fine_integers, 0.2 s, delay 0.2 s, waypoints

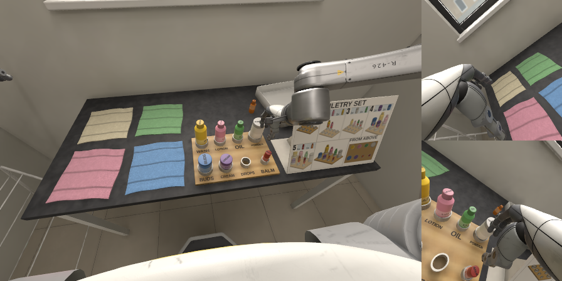R 491 -279 182, 1 0 -100, 100 -10 1, 46, tips 13 19 134, 26 82 135, 7 82 135, -11 43 71. L 498 455 427, 0 0 -100, -100 0 0, 104, tips 9 10 133, 25 -112 135, 7 -113 135, -11 -113 131. Base. Head -8 52. Camera 128 -9 632, 61 -9 -79, -14 -99 0
49086,-27919,18216,23250,21048,49,4609,1349,1945,13377,2587,8176,13492,687,8170,13519,-1069,4327,7124,49786,45524,42688,22202,-22198,-15,10370,877,993,13309,2490,-11245,13485,651,-11256,13531,-1134,-11327,13127,0,0,0,-1382,9081

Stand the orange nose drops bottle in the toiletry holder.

52632,-27472,18801,23001,21440,-26,4709,1359,1907,13378,2582,8103,13489,684,8172,13516,-1067,4327,7133,49802,45578,42667,22203,-22202,-2,10370,877,989,13310,2490,-11247,13484,651,-11255,13531,-1134,-11327,13128,-44,-4,3,-1387,9079
